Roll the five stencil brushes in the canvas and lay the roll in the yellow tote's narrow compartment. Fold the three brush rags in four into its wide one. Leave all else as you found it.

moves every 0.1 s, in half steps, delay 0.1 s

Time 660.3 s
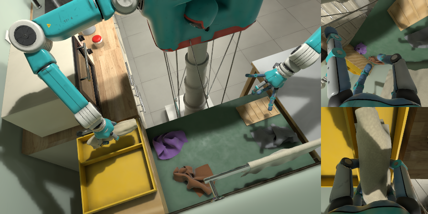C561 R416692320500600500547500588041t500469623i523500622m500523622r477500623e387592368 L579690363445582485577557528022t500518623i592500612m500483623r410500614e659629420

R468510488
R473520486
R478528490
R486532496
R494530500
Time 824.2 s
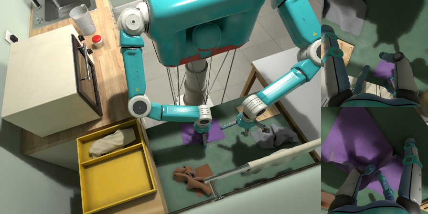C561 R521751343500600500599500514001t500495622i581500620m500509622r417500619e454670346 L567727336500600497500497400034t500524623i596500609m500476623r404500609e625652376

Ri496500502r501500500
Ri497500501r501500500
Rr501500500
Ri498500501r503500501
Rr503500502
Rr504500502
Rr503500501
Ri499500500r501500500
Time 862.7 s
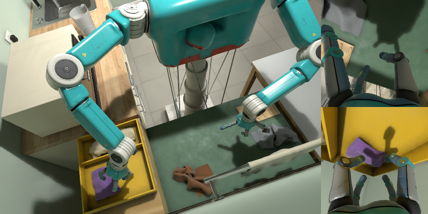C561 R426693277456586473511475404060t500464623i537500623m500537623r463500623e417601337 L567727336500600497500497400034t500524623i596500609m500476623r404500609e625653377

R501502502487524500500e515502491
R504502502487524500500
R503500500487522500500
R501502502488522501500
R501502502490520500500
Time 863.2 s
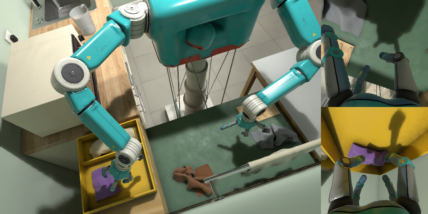C561 R427694277450582473490463408060t500464623i537500623m500537623r463500623e420603334 L567727336500600497500497400034t500524623i596500609m500476623r404500609e625653377

R501502502490520500500
R503502500490520500500
R501502502490518500500
R501500502490518500500
R501500502490516500500
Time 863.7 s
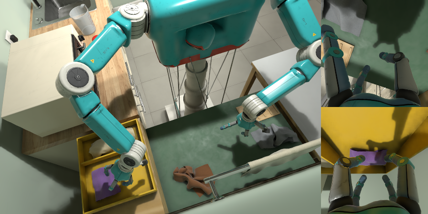C561 R427696277445579475473454415060t500464623i537500623m500537623r463500623e423605333 L567727336500600497500497400034t500524623i596500609m500476623r404500609e625653377

R501500502496510501500
hold
hold
hold
Rt500506500i498500501r494500501
hold
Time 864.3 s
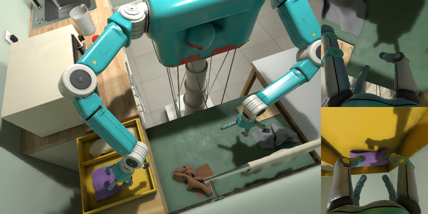C561 R427696277443579476468452418059t500464623i537500623m500537623r462500623e424606332 L567727336500600497500497400034t500524623i596500609m500476623r404500609e625653377

Rt500506500i494500499
Rt500504500i494500499r496500500
Ri494500499r496500499
Ri494500499
Ri494500498r497500499
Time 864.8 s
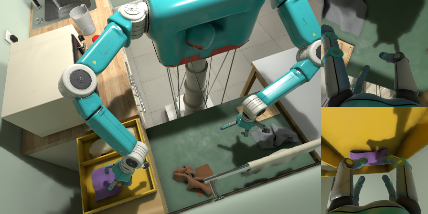C561 R427696277443579476468452418052t500471623i530500623m500537623r455500624e424606332 L567727336500600497500497400034t500524623i596500609m500476623r404500609e625653377

Ri494500499r497500500
Ri494500498
Ri495500498r498500500
Ri495500498
Ri495500498
Rt500503501i495500498r506500500
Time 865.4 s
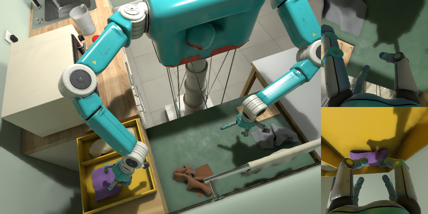C561 R427696277443579476468452418052t500472623i521500620m500537623r452500623e424606332 L567727336500600497500497400034t500524623i596500609m500476623r404500609e625653377

Ri495500498r503500501
Rt500503501i495500498
Rt500503501i495500498r506500500
Rt500503501i495500498
Rt500504501i495500498r506500500
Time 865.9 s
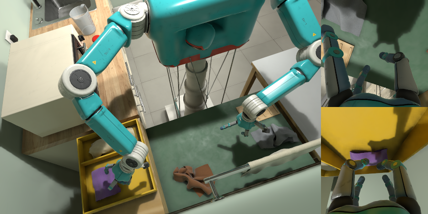C561 R427696277443579476468452418048t500476625i514500617m500537623r458500624e424606332 L567727336500600497500497400034t500524623i596500609m500476623r404500609e625653377

Rt500505500i495500497r506500499
Rt500506499i495500497r506500499
Rt500507498i495500497r506500499
Rt500507498i495500497r506500499
Ri495500497r506500499
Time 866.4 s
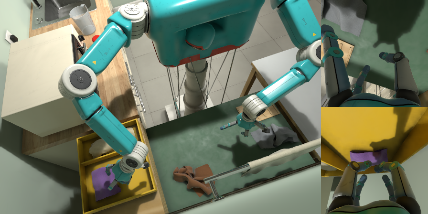C561 R427696277443579476468452418039t500484624i507500613m500537623r466500623e424606332 L567727336500600497500497400034t500524623i596500609m500476623r404500609e625653377

Ri496500497r506500499
Ri496500497r506500499
R500496503497502500500i496500496r506500498
R499498506495508496500i496500496r506500498
R497500510494514495500i496500496r506500498
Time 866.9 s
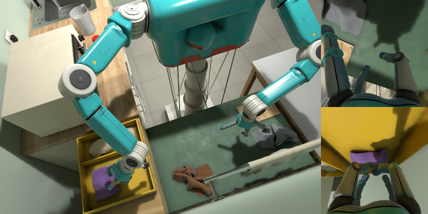C561 R428696277443579476465451420037t500487623i501500608m500537623r475500621e423606332 L567727336500600497500497400034t500524623i596500609m500476623r404500609e625653377

R497502512492518493500i496500496r505500498
R500502513492518493500i496500496r505500498
R500502513491520492500i496500496r505500498
R498504514490522490500i496500496r505500498
R498506514488524491500i496500496r505500498
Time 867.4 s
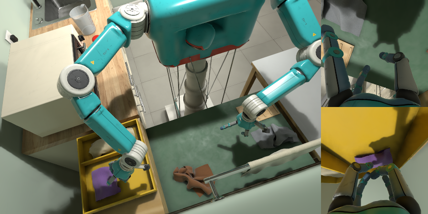C561 R427698281445581480448448433037t500487623i496500603m500537623r482500618e421607333 L567727336500600497500497400034t500524623i596500609m500476623r404500609e625653377

R497506512488526491500i497500496r505500497e500500500
R497506512487528490500i497500496r505500497e497500502
R497508512487530490500i497500496r505500497
R497510512489530489500i497500496r505500497
R497508510486530488500i497500496r505500497
